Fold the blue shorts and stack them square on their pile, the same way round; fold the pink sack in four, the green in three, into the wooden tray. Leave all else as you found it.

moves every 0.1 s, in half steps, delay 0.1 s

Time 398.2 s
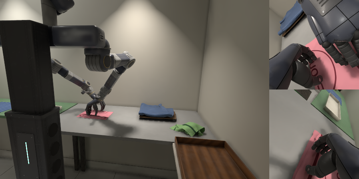C512 R414616536498600500402498520046t515517625i521577625m504577625r487578622l473580609e485507508 L420616565502600500402502520045t515483625i521423625m504423625r487423621l472420610e348521531

R499504498 L498504497
hold
L500500497
hold
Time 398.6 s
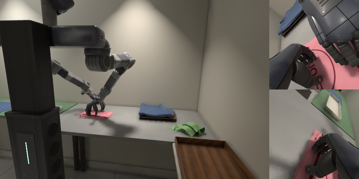C512 R414617536498600500402498520046t515517625i521577625m504577625r487578622l473580609e484507508 L420617565502600500402502520045t515483625i521423625m504423625r487423621l472420610e348522531

hold
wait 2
R499502498 L499500498
R499508498 L499506498
R499510498 L500512497
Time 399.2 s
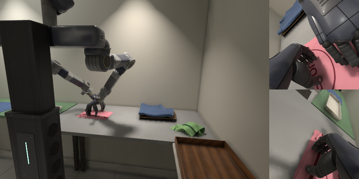C512 R414618536498600500402498520046t515517625i521577625m504578625r487578622l473580609e484508508 L420617565502600500402502520045t515483625i521423625m504423625r487423621l472420610e349522531

R499510498 L500512497
R499510498 L499510496
R500510497 L498510497
R500508497
